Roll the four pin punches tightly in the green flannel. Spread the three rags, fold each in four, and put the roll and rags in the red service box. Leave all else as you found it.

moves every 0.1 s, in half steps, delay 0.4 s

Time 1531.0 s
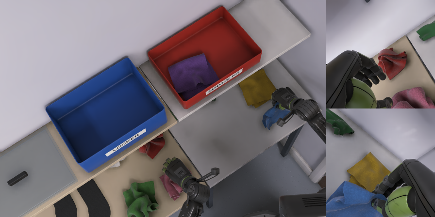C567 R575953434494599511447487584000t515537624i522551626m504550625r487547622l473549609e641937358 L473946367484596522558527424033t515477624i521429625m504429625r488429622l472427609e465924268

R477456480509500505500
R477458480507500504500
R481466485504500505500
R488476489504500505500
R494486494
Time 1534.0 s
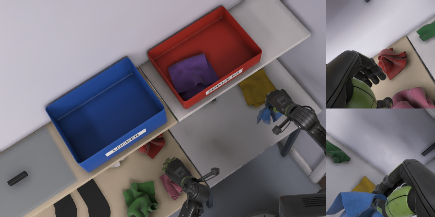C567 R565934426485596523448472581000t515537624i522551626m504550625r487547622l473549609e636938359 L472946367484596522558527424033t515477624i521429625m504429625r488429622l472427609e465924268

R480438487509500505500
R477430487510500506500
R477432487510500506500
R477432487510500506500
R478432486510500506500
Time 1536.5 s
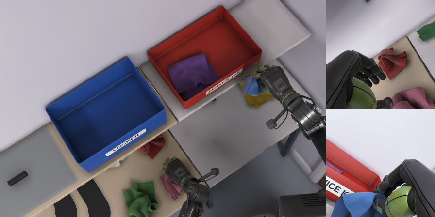C567 R546858421465575557460433563000t515537624i522552626m504551625r487547622l473549609e599907393 L472946367484596522558527424033t515477624i521429625m504429625r488429622l472427609e465924268

R503500499
hold
hold
hold
hold
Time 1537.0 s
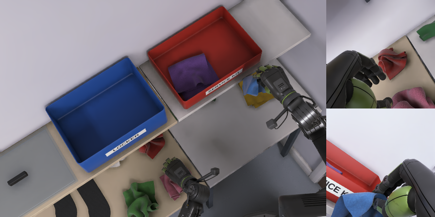C567 R546857421465574557460433563000t515537624i522552626m504551625r487547622l473549609e599906394 L472946367484596522558527424033t515477624i521429625m504429625r488429622l472427609e465924268

R497496505498500499500
R491496516495500497500
R485494526493498496500
R480494532491498495500
R479494534491500495500
R479494537491500495500
R479494537491500495500
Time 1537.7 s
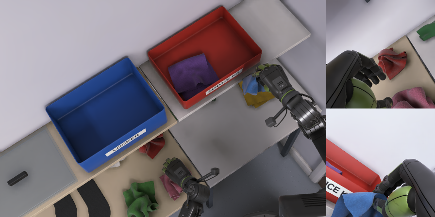C567 R545857423466576555459435564000t515537624i522552626m504551625r487547622l473549609e598906394 L472946367484596522558527424033t515477624i521429625m504429625r488429622l472427609e465924268

R478498536491500495500
R479500534491500495500
R479502534491500495500
R479504534491500495500
R478506536490500494500
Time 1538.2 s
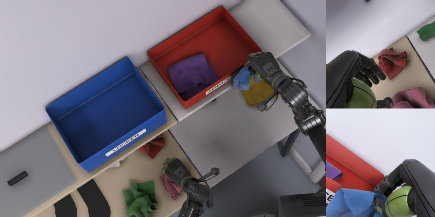C567 R540857432469582549456442569000t515537624i522552626m504551625r487547622l473549609e595900396 L472946367484596522558527424033t515477624i521429625m504429625r488429622l472427609e465924268

R478506536490500494500
R479506534491500495500
R484506528493500496500
R489502519495500497500
hold
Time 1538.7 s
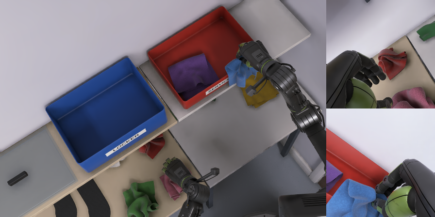C567 R533858442474587541453451574000t515537624i522551626m504550625r487547622l473549609e591894397 L472946367484596522558527424033t515477624i521429625m504429625r488429622l472427609e465924268

hold
hold
R503498499
hold
hold
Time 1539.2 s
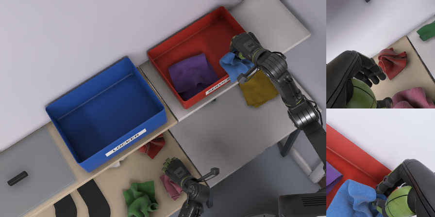C567 R528860450478591534451460577000t515537624i522551626m504550625r487547622l473549609e588889397 L472946367484596522558527424033t515477624i521429625m504429625r488429622l472427609e465924268

hold
hold
hold
hold
hold
R497502505498500499500
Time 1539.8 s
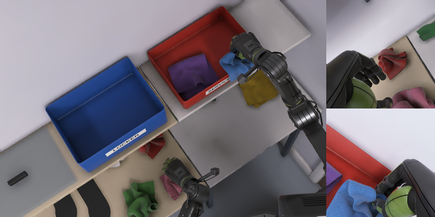C567 R528860450478591534451459577000t515537624i522551626m504550625r487547622l473549609e588889397 L472946367484596522558527424033t515477624i521429625m504429625r488429622l472427609e465924268

R492506514
R487508520497500496500
R483510527496500495500
R483512530495500497500
R483512530495500497500
R482512529495500497500e492476502
R482512529497502498500e502474505
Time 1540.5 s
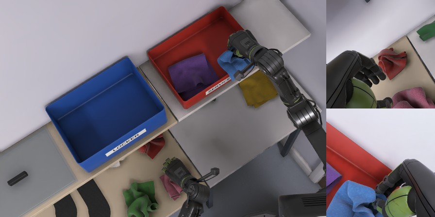C567 R526862453479592533450461578000t515537624i522551626m504550625r487547622l473549609e587888397 L472946367484596522558527424033t515477624i521429625m504429625r488429622l472427609e465924268

R484514528497502498500e503478504
R485516526e490482501
R485520526498500499500
R486520524
R487524520
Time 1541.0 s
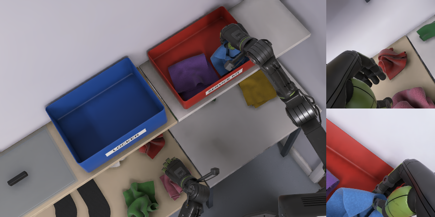C567 R520867462483595527449468580000t515537624i522551626m504550625r487547622l473549609e585882398 L472946367484596522558527424033t515477624i521429625m504429625r488429622l472427609e465924268

R489524519
R492522514
R496516507
R500508500
hold
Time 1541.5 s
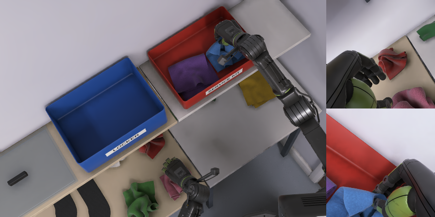C567 R516873469484595526449469581000t515537624i522551626m504550625r487547622l473549609e583879397 L472946367484596522558527424033t515477624i521429625m504429625r488429622l472427609e465924268

R504498497
hold
hold
R508484491
R512468482
R518452471
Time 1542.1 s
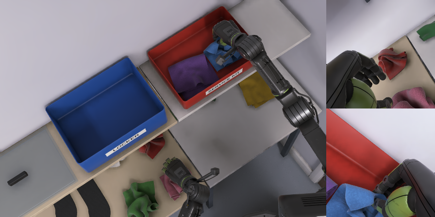C567 R515877471484595526449469581000t515537624i522551626m504550625r487547622l473549609e582881397 L472946367484596522558527424033t515477624i521429625m504429625r488429622l472427609e465924268

R523442463500498500500
R528438458502498501500
R529438457503500502500
R530442455505500503500
R529446452506500506500
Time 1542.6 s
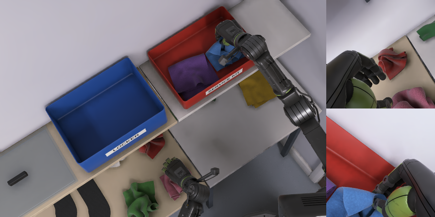C567 R518869467484595527449469580000t515537624i522551626m504550625r487547622l473549609e583879397 L472946367484596522558527424033t515477624i521429625m504429625r488429622l472427609e465924268

R533452450509500508500
R535456446512500507500
R535464442514500508500
R537470438515500511500
R536478435516500512500
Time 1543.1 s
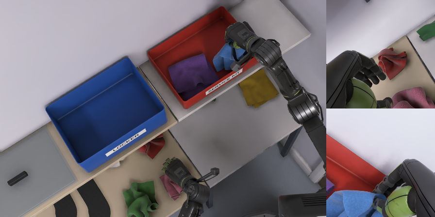C567 R525854455480593531450463578000t515537624i522551626m504550625r487547622l473549609e586878399 L472946367484596522558527424033t515477624i521429625m504429625r488429622l472427609e465924268

R535484433519500511500
R535492433519500511500
R534498434517500510500
R528510442511500509500
R523526451508500507500
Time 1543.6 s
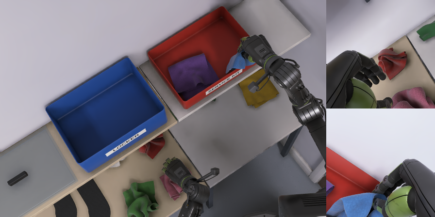C567 R534845439471584545455446571000t515537624i522551626m504550625r487547622l473549609e591884399 L472946367484596522558527424033t515477624i521429625m504429625r488429622l472427609e465924268

R516542459
R509556464
R505564466497498496500
R505566471496500495500
R504568472493500496500
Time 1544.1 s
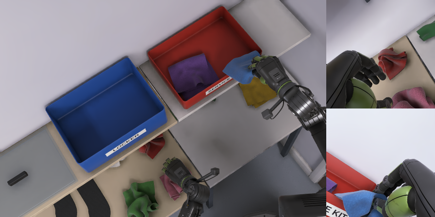C567 R541847425465576555460434564000t515537624i522552626m504551625r487547622l473549609e596894398 L472946367484596522558527424033t515477624i521429625m504429625r488429622l472427609e465924268

R502568476491500495500e525544480
R503568479492500493500
R502568480490500494500
R500570479488500493500
R500570479488500493500
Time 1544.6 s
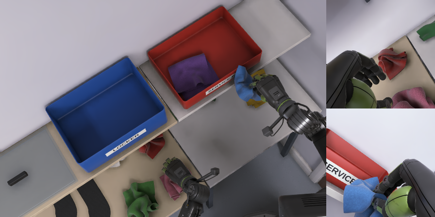C567 R543867415466578552458438566000t515537624i522552626m504551625r487547622l473549609e601909393 L472946367484596522558527424033t515477624i521429625m504429625r488429622l472427609e465924268

R500568479489500491500
R500568479491500492500
R500568479490500494500
R501568482488500493500
R502554485491500495500
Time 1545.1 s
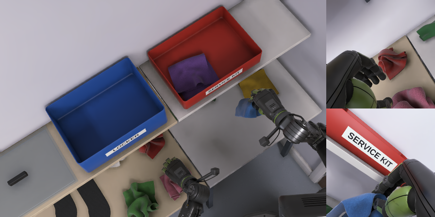C567 R543887410472585544454447572000t515537624i522551626m504550625r487547622l473549609e607920386 L472946367484596522558527424033t515477624i521429625m504429625r488429622l472427609e465924268

R500538488495500497500
R501518494497500496500
hold
R501498498
hold
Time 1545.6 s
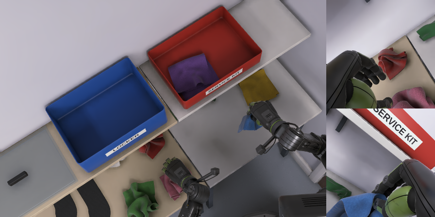C567 R543903405476590537452456576000t515537624i522551626m504550625r487547622l473549609e614930377 L472946367484596522558527424033t515477624i521429625m504429625r488429622l472427609e465924268

hold
hold
R504508493497500501500
R505522487497500498500
R507536479495500497500
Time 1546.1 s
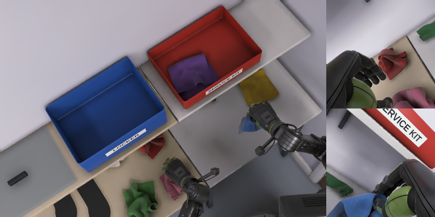C567 R543906404478591536451458576000t515537624i522551626m504550625r487547622l473549609e614931376 L472946367484596522558527424033t515477624i521429625m504429625r488429622l472427609e465924268

R508544473493500496500
R509548471491500495500
R508548473491500495500
R507548472491500495500e525514475
R507548472491500495500
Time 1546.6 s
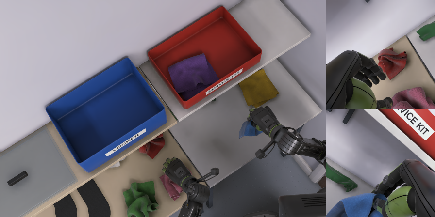C567 R544912401479592533450461578000t515537624i522551626m504550625r487547622l473549609e617933373 L472946367484596522558527424033t515477624i521429625m504429625r488429622l472427609e465924268

R509550471491500495500
R508550473491500495500
R507550474492500493500
R506548478492500493500
R501550487493500496500
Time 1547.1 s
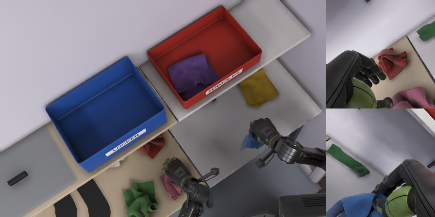C567 R546926393484595525449470581000t515537624i522551626m504550625r487547622l473549609e623938365 L472946367484596522558527424033t515477624i521429625m504429625r488429622l472427609e465924268

R495548497495500497500
R490548506495500497500
R483548514
R479546521498500499500
R479544525498500499500
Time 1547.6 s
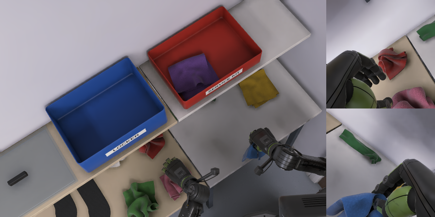C567 R548939388488598518448478582000t515537624i522551626m504550625r487547622l473549609e629941357 L472946367484596522558527424033t515477624i521429625m504429625r488429622l472427609e465924268

R477542528498500499500e493498508
R476540530498500499500e489498512
R478540531498500499500
R478540531496500500500
R477538533496500500500
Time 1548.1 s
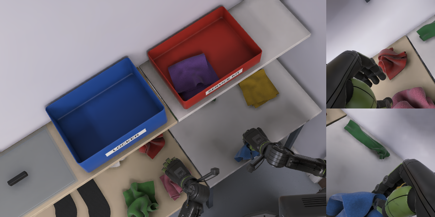C567 R543953392490598515447482583000t515537624i522551626m504550625r487547622l473549609e630942355 L472946367484596522558527424033t515477624i521429625m504429625r488429622l472427609e465924268

R479540534497500498500
R479540534497500498500
R480538532497500498500
R484530525497500498500
R490520517
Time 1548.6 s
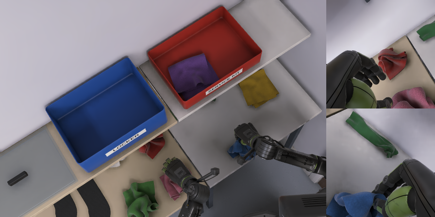C567 R535966402492599511447486583000t515537624i522551626m504550625r487547622l473549609e625941357 L472946367484596522558527424033t515477624i521429625m504429625r488429622l472427609e465924268

R495510509500500500500
hold
hold
hold
hold
